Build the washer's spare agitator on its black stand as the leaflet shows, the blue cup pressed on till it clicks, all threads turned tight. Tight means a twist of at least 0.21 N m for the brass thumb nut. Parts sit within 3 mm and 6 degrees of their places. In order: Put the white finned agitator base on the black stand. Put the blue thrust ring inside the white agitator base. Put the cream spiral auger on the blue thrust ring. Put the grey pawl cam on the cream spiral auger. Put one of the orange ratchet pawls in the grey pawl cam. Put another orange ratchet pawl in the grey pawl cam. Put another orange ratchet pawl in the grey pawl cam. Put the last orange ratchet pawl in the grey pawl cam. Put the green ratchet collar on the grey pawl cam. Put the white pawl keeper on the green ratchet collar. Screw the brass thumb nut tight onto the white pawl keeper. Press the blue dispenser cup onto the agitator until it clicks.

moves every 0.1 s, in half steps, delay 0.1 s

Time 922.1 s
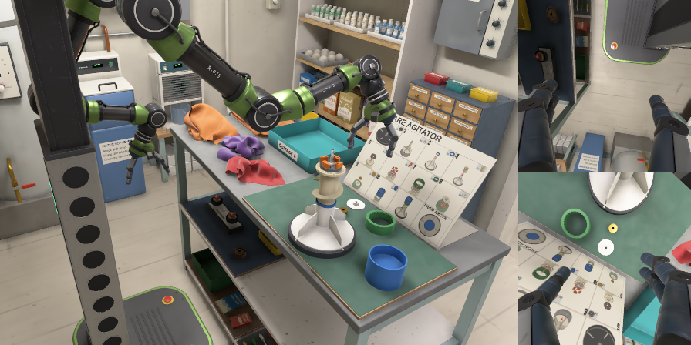C530 R592647532490598485406496533101t500441645i512558647m488558647e503607510 L403703589509599505414510450126t500575645i512426647m488426647e342617554

R525616413481460498500
R524616416481456498500
R523612418482456496500
R520598429484460495500
R515578443487468496500
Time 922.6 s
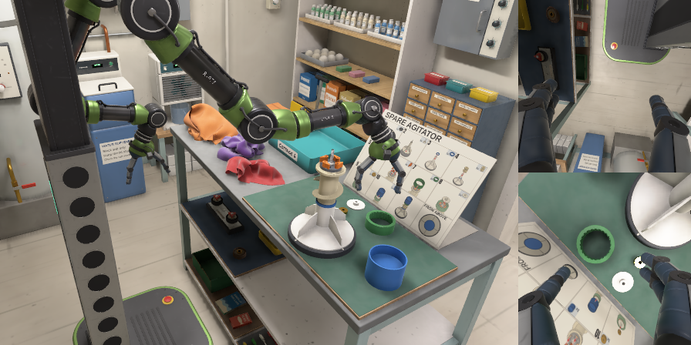C530 R597669516496596472400498508101t500441645i512558647m488558647e500610505 L403703589509599505414510450126t500575645i512426647m488426647e342617554

R508548462491480496500
hold
hold
R499500498
hold
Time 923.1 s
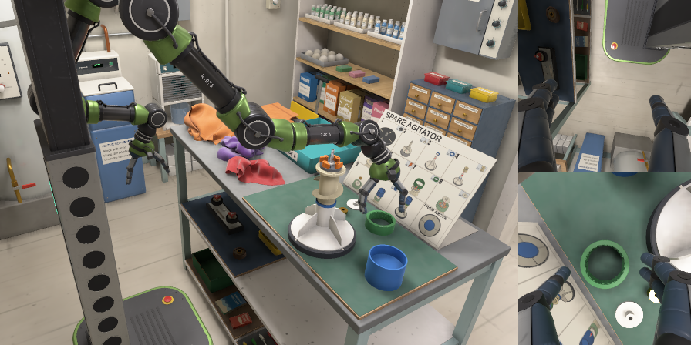C530 R600679508502594466400500494101t500441645i512558647m488558647e499612502 L403703589509599505414510450126t500575645i512426647m488426647e342617554

hold
hold
R499522498
R501546497
R500558496
R499554498
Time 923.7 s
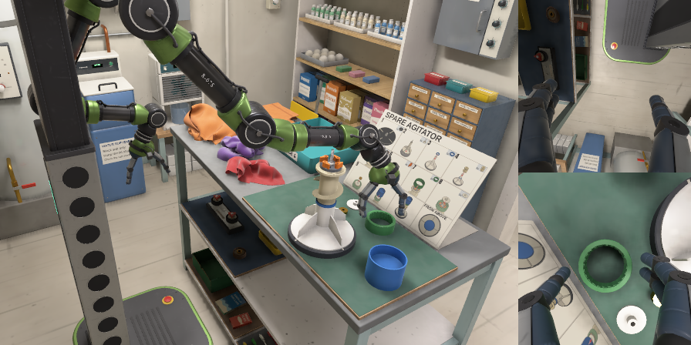C530 R600683508502594466400500494101t500441645i512558647m488558647e500611502 L403703589509599505414510450126t500575645i512426647m488426647e342617554

R497536499
R497518499
hold
Rt500505500i500496500m500496500
Rt500512500i500489500m500489500
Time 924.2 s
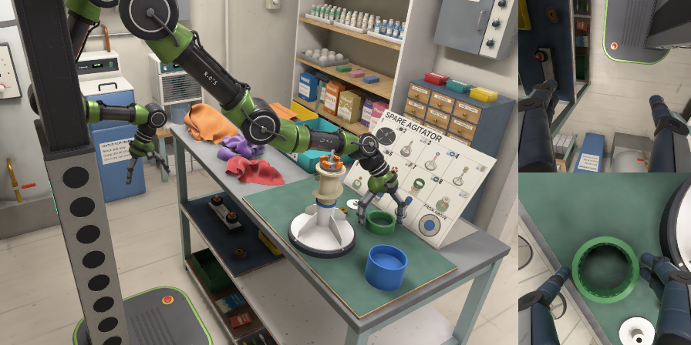C530 R600689508502594466400500494101t500441645i512558647m488558647e503609502 L403703589509599505414510450126t500575645i512426647m488426647e342617554

Rt500512500i500488500m500489500
Rt500502500i500499500m500499500
Rt500506500i500496500m500496500
Rt500513500i500492500m500491500
Rt500518499i500487500m500486500
Ri500487500
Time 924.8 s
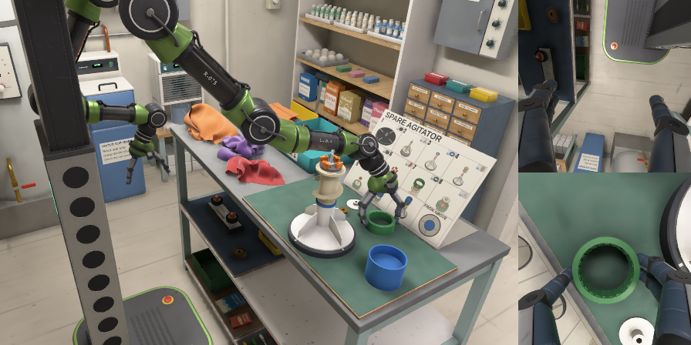C530 R600690508502594466400500494081t500452645i512550647m488550647e503609502 L403703589509599505414510450126t500575645i512426647m488426647e342617554

Rt500518498i500484499m500484499
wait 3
R496468497501500497500
R493436495501502493500
R486400489502506486500
R476378483503510480500
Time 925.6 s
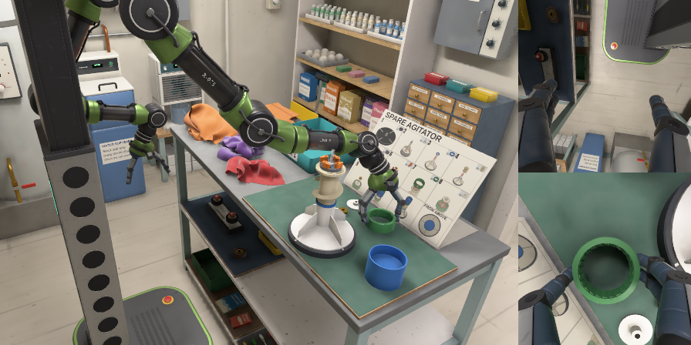C530 R600684507504594466400502494080t500452645i512549646m488550646e498613501 L403703589509599505414510450126t500575645i512426647m488426647e342617554

R469366480505514475500
R466362477505514475500
R468360476504516478500
R468360476503516480500
R469360475503516485500
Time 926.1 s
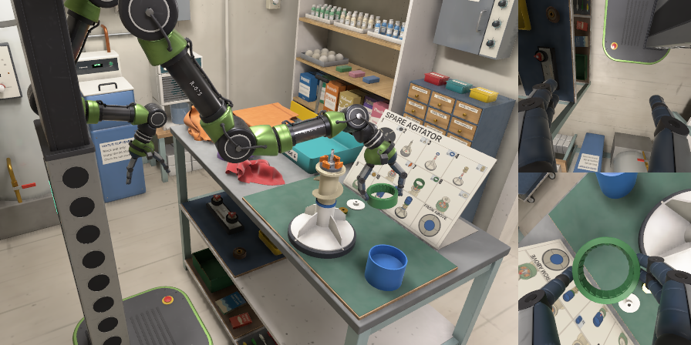C530 R595657504517593469402519503080t500452645i512549646m488550646e486621497 L403703589509599505414510450126t500575645i512426647m488426647e342617554

R468360476503516489500
R468360476504516494500
R464362478502516499500
R449370484502518504500
R432378490503520510500
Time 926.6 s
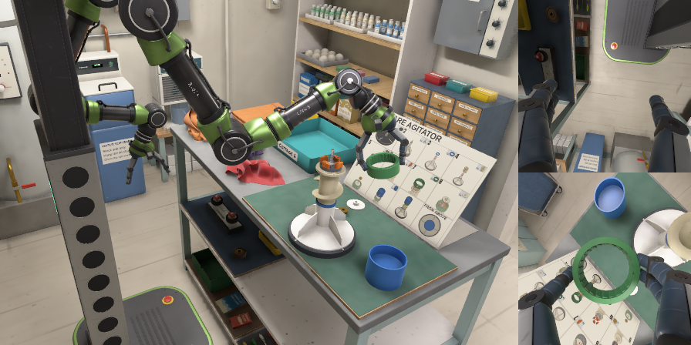C530 R588630499519593469404525514080t500452645i512549646m488550646e487621497 L403703589509599505414510450126t500575645i512426647m488426647e343617554

R411394497504524516500
R396410499504526521500
R382444493502530526500
R376482487500532531500
R388520483500530531500
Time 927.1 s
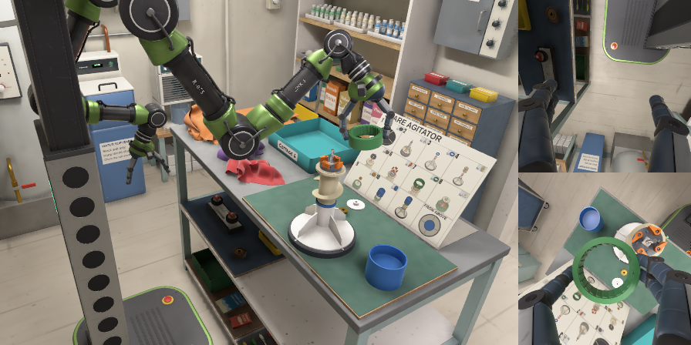C530 R569612497504595469406514531080t500452645i512549646m488550646e489619500 L403703589509599505414510450126t500575645i512426647m488426647e343617554

R409546484499526528500
R440560488498518519500
R465562493
R483546498
R490526498499502503500
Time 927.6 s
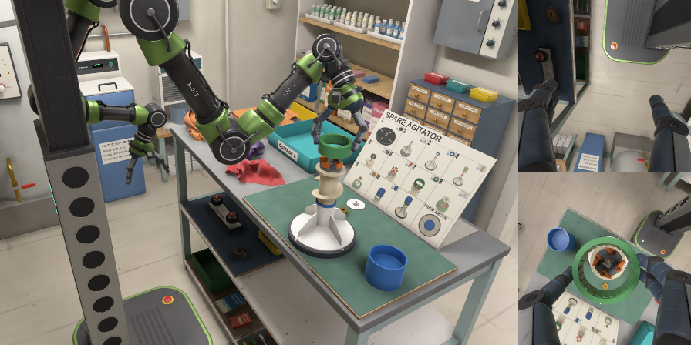C530 R554622495486594469410500544080t500452645i512549646m488550646e482623498 L403703589509599505414510450126t500575645i512426647m488426647e343617554

hold
hold
hold
hold
R499508498
R498518496
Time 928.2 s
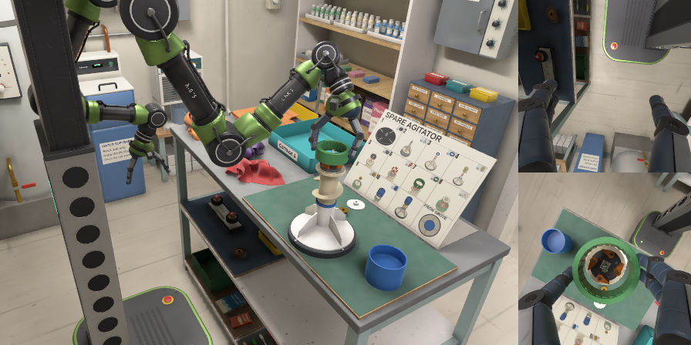C530 R554624495485594469410500544080t500452645i512549646m488550646e481623497 L403703589509599505414510450126t500575645i512426647m488426647e343617554

R498530496
R497534499
R493526504
R488514508
R486504503
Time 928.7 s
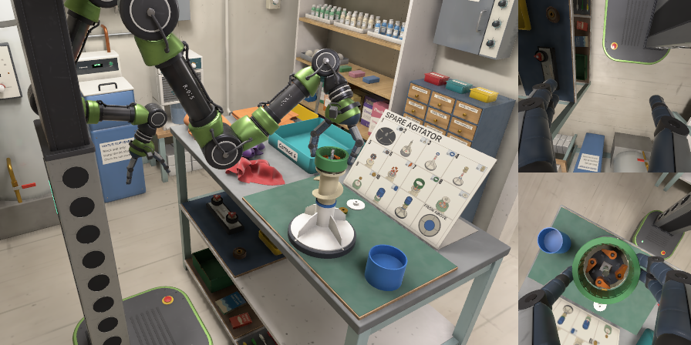C530 R554630495484594469410500544080t500452645i512549646m488550646e478625496 L403703589509599505414510450126t500575645i512426647m488426647e343617554

R489500497
R495498489
R499498485
R504498487
R509498491
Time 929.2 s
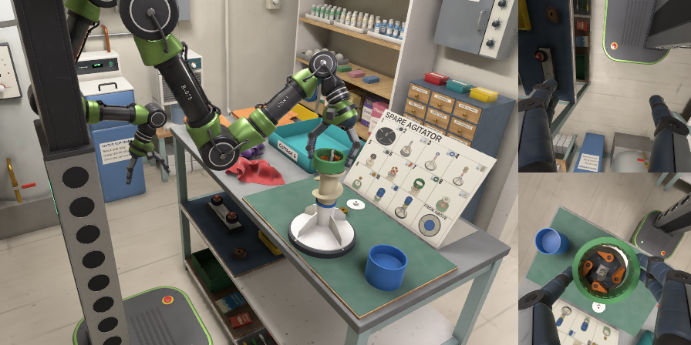C530 R553630494485594469410500544080t500452645i512549646m488550646e477625496 L403703589509599505414510450126t500575645i512426647m488426647e343617554

R512498496
R512498501
R510498506
R505498511
R496498509
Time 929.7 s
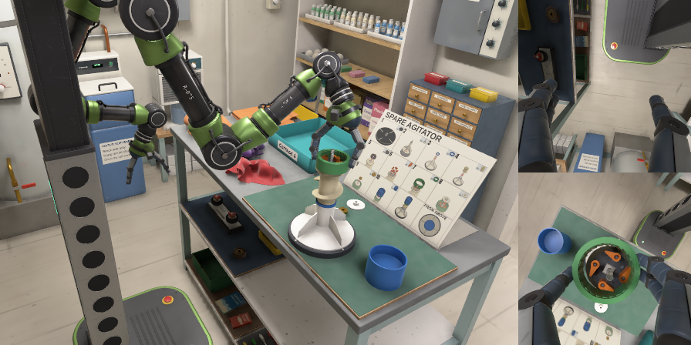C530 R555630493485594469410500544080t500452645i512549646m488550646e479625496 L403703589509599505414510450126t500575645i512426647m488426647e343617554

R488498504
R487504500
R491508500
R496512500
R497514499t500514499i500489500m500489500
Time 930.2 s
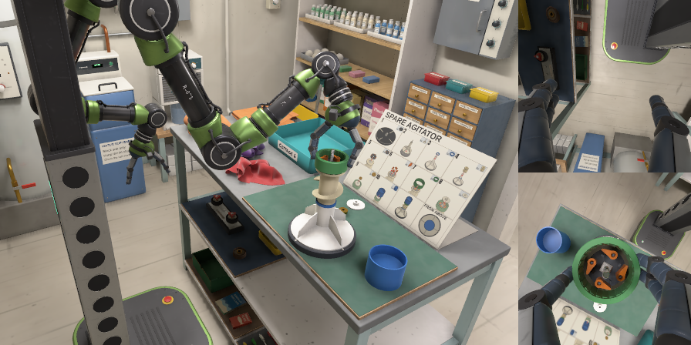C530 R554631494485594469410500544080t500452645i512549646m488550646e478625496 L403703589509599505414510450126t500575645i512426647m488426647e343617554

R497510499t500505500i500496500m500496500
Rt500499500i500501500m500501500
Rt500498500i500502500m500502500
Rt500497500i500503500m500503500
Rt500496500i500504500m500504500
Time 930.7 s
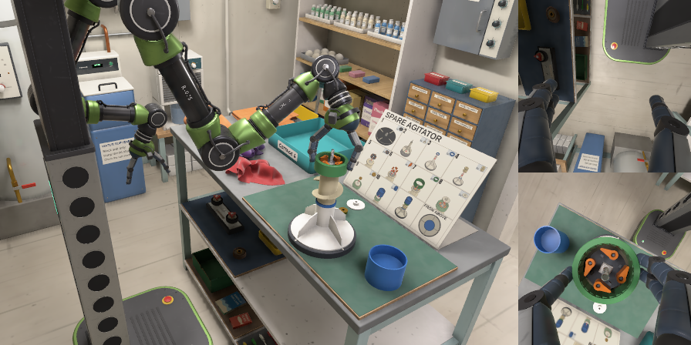C530 R554633494485594469410500544085t500449645i512551646m488552646e477625496 L403703589509599505414510450126t500575645i512426647m488426647e343617554

Rt500493500i500506500m500506500
Ri500503500m500503500
Rt500497500m500501500
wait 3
R500478504
R502462513502498499500t500506500i500495500m500495500
